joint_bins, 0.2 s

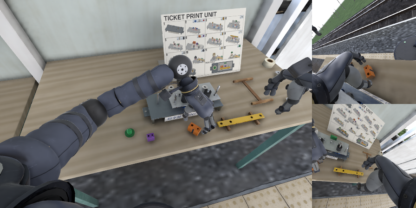R joints 85 61 -69 124 68 -82 52, 508 -199 1054, 0 0 -100, 98 17 0, 54, tips 15 12 124, 24 81 125, 6 81 125, -10 40 66, -21 39 59. L joints 53 17 -52 93 82 -89 -48, 463 -9 902, -1 -1 -100, 35 94 -1, 63, tips 15 -8 125, 24 -86 125, 6 -85 125, -10 -40 66, -21 -39 59. Torso joints 670. Base. Head 18 50. Camera 135 41 1379, 60 19 -77, 31 -95 1

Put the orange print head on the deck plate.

128 128 128 128 128 128 128 143 128 128 128 128 128 128 128 128 128 128 128 128 128 128 128 127 126 124 125 124 129 125 143 128 125 128 128 132 128 128 132 128 128 128 128 128 128 128 128 128 128 128 128 128
